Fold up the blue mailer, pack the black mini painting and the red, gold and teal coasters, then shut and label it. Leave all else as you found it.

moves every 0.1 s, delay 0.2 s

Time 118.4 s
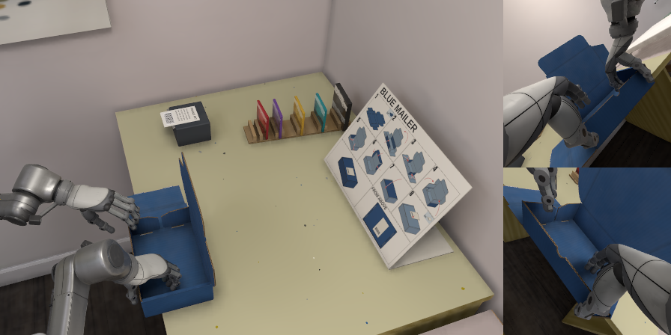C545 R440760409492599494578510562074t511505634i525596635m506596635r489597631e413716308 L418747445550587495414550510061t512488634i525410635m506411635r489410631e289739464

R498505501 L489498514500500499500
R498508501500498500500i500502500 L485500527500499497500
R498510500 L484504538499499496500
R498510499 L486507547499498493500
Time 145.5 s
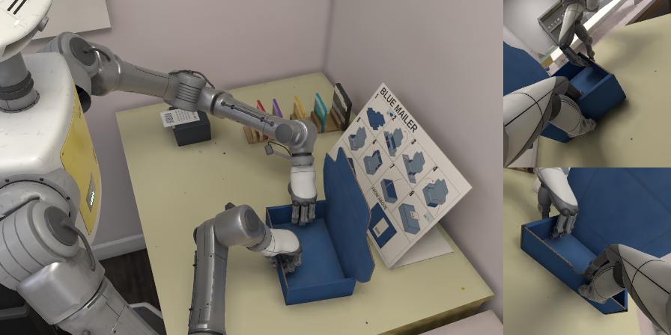C545 R518756425500600500596500527001t517539634i525558635m506556634r489554631e473722332 L532763466501599489492511599008t516465635i525440635m506441635r488442632e454704531

Rt499492500i500510500m500510501r500508500 Lt499506499i500491499m500492500r500492499
Rt498490500i500511500m500512501r500514500 Lt499507500i500490500m500491501r500488500
Rt499493500i500509500m500510501r500510499 Lt499503499i500493500m500493500
Rt500498500r500509500
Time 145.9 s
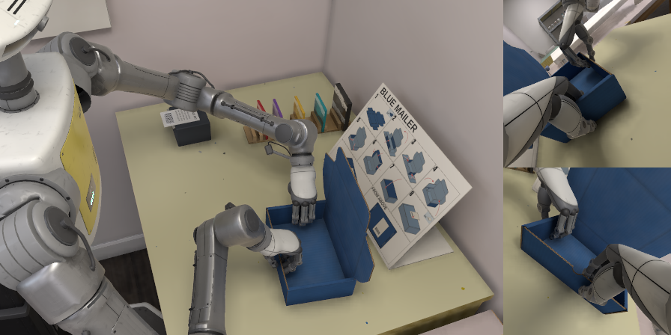C545 R518756425500600500596500527013t516535634i525564635m506563634r489560631e473722332 L532763466501599489492511599018t515468634i525434635m506434635r488437631e454704531

Lt500499500m500499500
hold
hold
R499499499 Lt500502500i500497500m500497500r500497500
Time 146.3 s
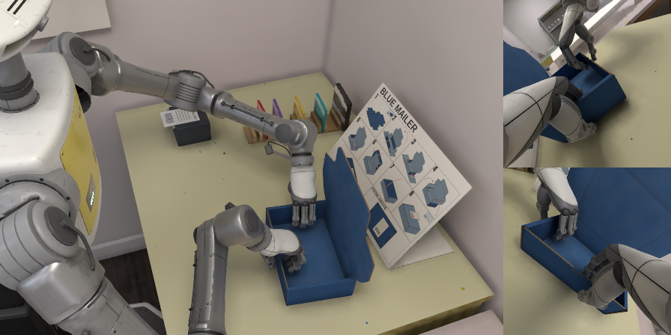C545 R518756425500600500596500527024t515531634i525570635m506570635r489571631e473722332 L532763466501599489492511599025t515470634i525429635m506429635r488429632e454704531

R499497499 L499497500
R499493499 L499493500501500500500i500498500
R499484500 L499484499502500500500
R499476500 L499474499503500500500
R499470500 L498466499504500501500
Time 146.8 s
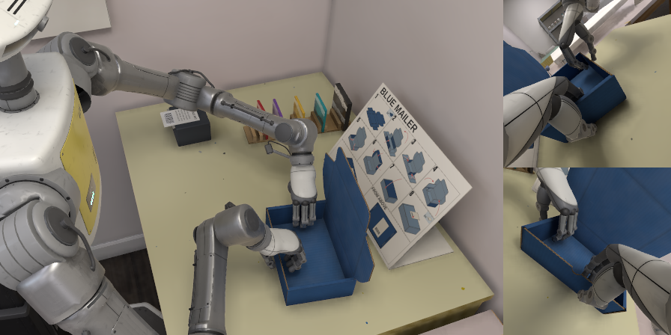C545 R518754424500600500596500527024t515531634i525570635m506570635r489571631e473721332 L532761466501599490491510599029t515472634i525426635m506427635r488426632e454703532

R500471499 L496460498504500501500
R499479499e511492503 L492458498504500501500
R499488500 L488460497504500500500
R499494500 L485468497504500500500
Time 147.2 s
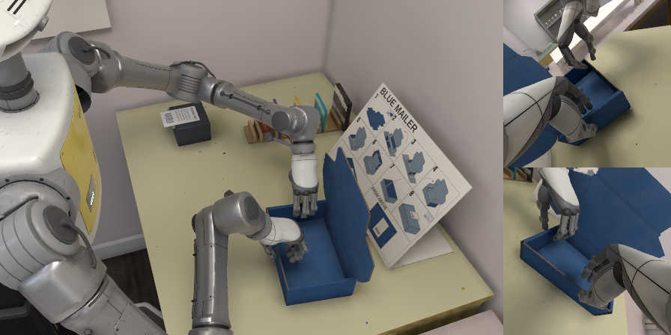C545 R518743424500600500596500527024t515531634i525570635m506570635r489571631e477719334 L531747466500600495491505600029t515472634i525426635m506426635r488426632e456696536

L486477497
L491488497501500501500
L497496499
hold
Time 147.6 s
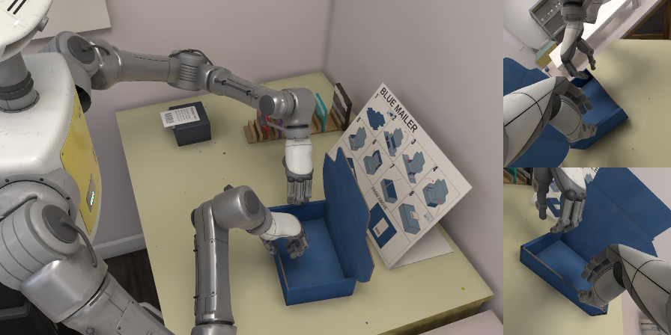C545 R518741425500600500596500527024t515531634i525570635m506570635r489571631e478718334 L526735465501600500491500600029t515472634i525426635m506426635r488426632e455692540

hold
L499499499i500499500
Lt499506501i500492502m500496501r500502498
Lt497518502i501479503m500485502r500517489
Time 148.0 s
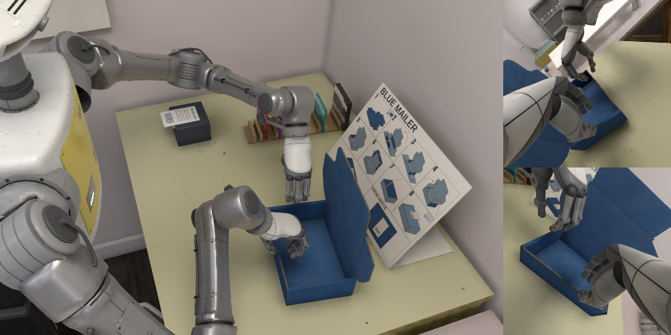C545 R518741425500600500596500527024t515531634i525570635m506570635r489571631e478718334 L526735465500600500491500600029t515472634i525426635m506426635r488426632e455692540

Lt495528501i501472501m501472501r500531467
Lt495529499i500473499m501468500r501529454
Lt497522497i500483497m500475498r501513456
Lt498512497i500489497r501500474
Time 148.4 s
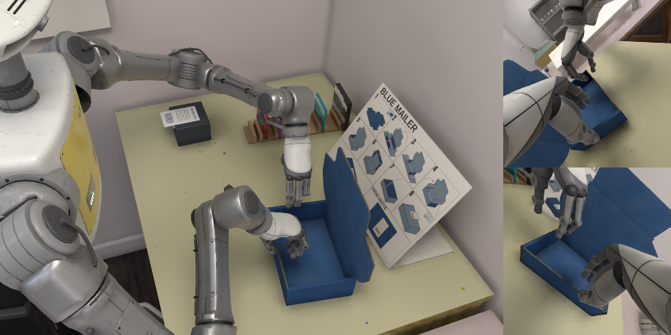C545 R518741425500600500596500527024t515531634i525570635m506570635r489571631e478718334 L526735465500600500491500600072t511493636i526402638m507406637r488451610e455692540

Li500495499r500500489
Lr500500494
R500499499500499500500 L499498500500499500500t501496501i500505501m500502500
R501499498500496500500 L497497501500497499500t501492501i500510501m500506500
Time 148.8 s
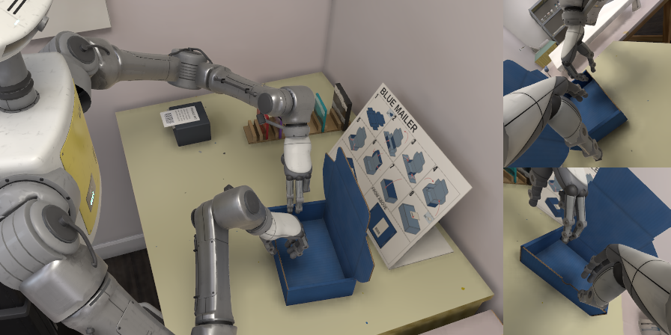C545 R518741425500600500596500527024t515531634i525570635m506570635r489571631e478718334 L526735465500600500491500600104t509510633i526387635m506388635r489457574e455692540

R503499496501493500500 L496495503501493498500t502489501i500512500m500509500
R505499493502488499500 L494493507502488498500t502489500i500510499m500511500
R506500492503484498500 L491491509502484497500t502490500i500510500m500511500
R508500490503481498500 L490490510501481496500t502490500i500510500m500511500
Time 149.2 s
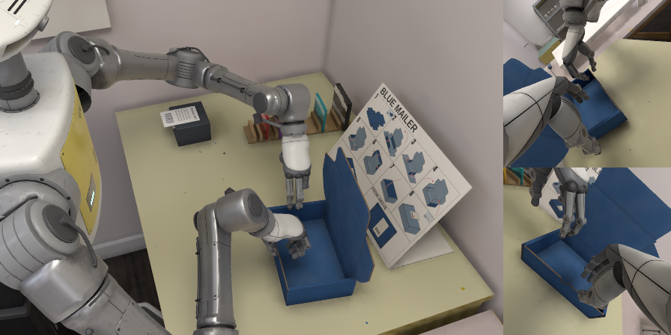C545 R520741423500600501593499537024t515531634i525570635m506570635r489571631e479716329 L525733467502600501481499598084t511499634i525401635m506396635r489457571e452692542

R509500490504480498500 L490489510501481496500t502490500i500511500m500511500
R510499490504480498500 L491489511502481496500t502489500i500511500m500511500
R510500490504480499500 L491490511502480496500t502490500i500511500m500511500
R510500490504480499500 L491490512502480496500t502490500i500505500m500511500
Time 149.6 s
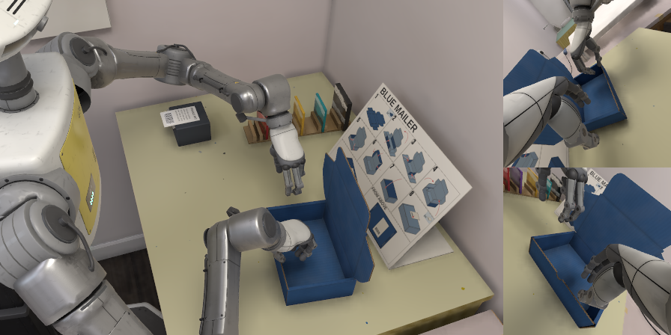C545 R523741420503600506579494561024t515531634i525570635m506570635r489571631e479709317 L521729472507600504456499590058t512487634i525414635m506410635r489457571e443694548

R509499490504480498500 L492490515502481497500t501492500i500505500m500505500
R509499490503480498500 L497492521502481497500t500498500i500504500m500505500
R510500490503480498500 L503494530503480497500t500498500m500504500
R510500490503480499500 L510496540504480498500t500498500m500503500
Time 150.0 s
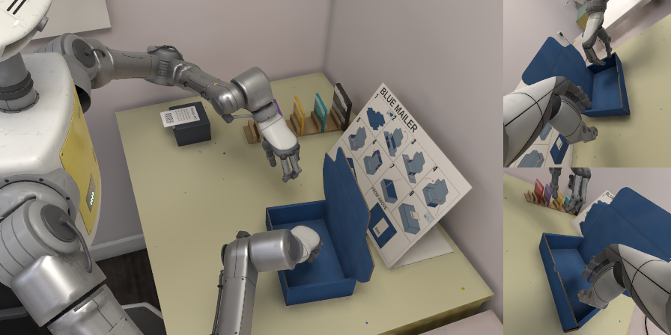C545 R527741417502599511561490579024t515531634i525570635m506570635r489571631e480702309 L519726477509599508435500576041t514477634i525420635m506419635r489457571e437696549

R510499490504480499500e516462488 L514498547504481498500t500501500m501500500
R510499491504480499500e519459492 L517498551504481498500t500501500m501500500
R510499491503480498500e520459497 L517498552505480498500t500499500
R509500490503481498500 L517497552505480498500m500501500
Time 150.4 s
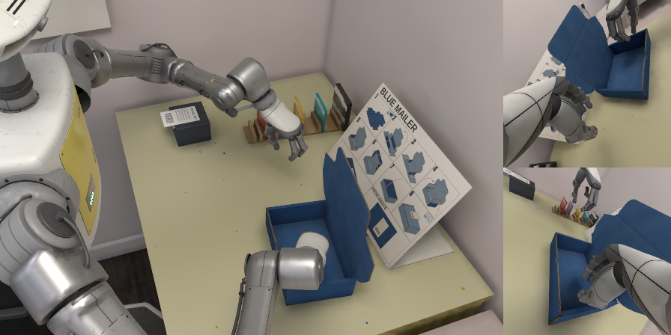C545 R532742412500599516532485593024t515531634i525570635m506570635r489571631e487684302 L525724497509598516414499551038t514477634i525423635m507422635r489457571e430695553

R510500490503481499500 L518498552505480498500
R510499490503480499500 L519498550504481498500
R510499491503480499500 L520498548504482498500
R509500492503480499500 L522499545504485498500
